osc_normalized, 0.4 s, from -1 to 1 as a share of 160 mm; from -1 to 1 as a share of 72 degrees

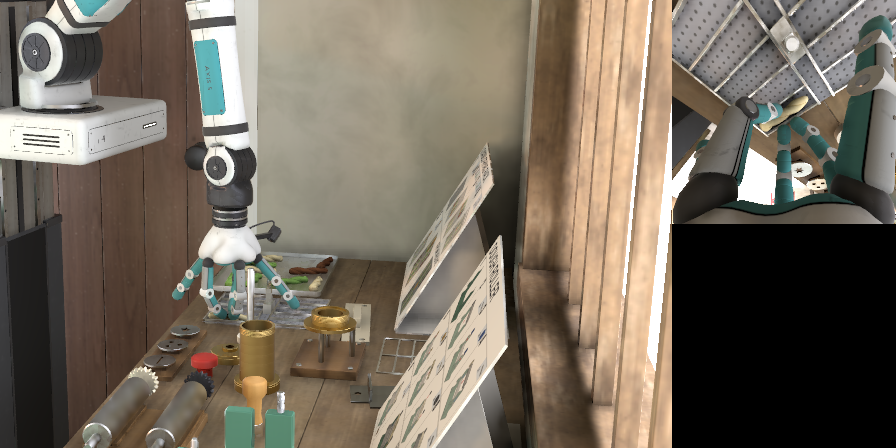R 424 -80 844, 0 0 -100, 12 -99 0, 17, tips 0 -17 146, 105 -34 136, 10 13 146, -10 13 146, -105 -34 136. Base. Camera 1112 -1691 1423, -29 93 -24, 95 30 2

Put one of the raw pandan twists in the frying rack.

[-0.002, 0.003, 0.047, 0.000, 0.000, 0.000, 0.77, 0.000, 0.000, 0.000, 0.024, -0.007, -0.026, 0.000, 0.000, 0.000, 0.000, 0.000, 0.000, -0.024, -0.007, -0.026, 0.000, 0.000, 0.000]
